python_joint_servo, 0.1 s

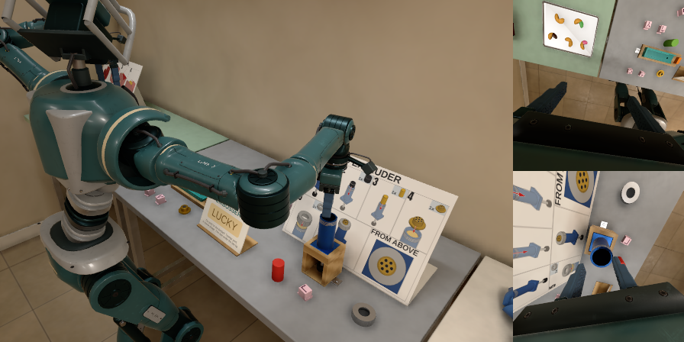R joints 109 86 -104 100 -88 94 -105, 386 -482 1018, 0 0 -100, -87 -48 0, 49. L joints 35 118 -6 125 127 -101 28, 252 382 1181, 0 0 -100, 0 -100 0, 110. Torso joints 419. Base. Camera -285 -893 1546, 62 62 -49, 71 -70 1
right.servo_j([1.900, 1.495, -1.820, 1.748, -1.533, 1.645, -1.825])
right.gripper.move(0.049)
left.servo_j([0.606, 2.052, -0.110, 2.173, 2.212, -1.756, 0.488])
left.gripper.move(0.110)
torso.move(0.419)
base.move(0.000, 0.000, 0.000)

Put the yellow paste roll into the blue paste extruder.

right.servo_j([1.973, 1.413, -1.905, 1.786, -1.497, 1.620, -1.686])
right.gripper.move(0.052)
left.servo_j([0.607, 2.051, -0.113, 2.174, 2.210, -1.755, 0.489])
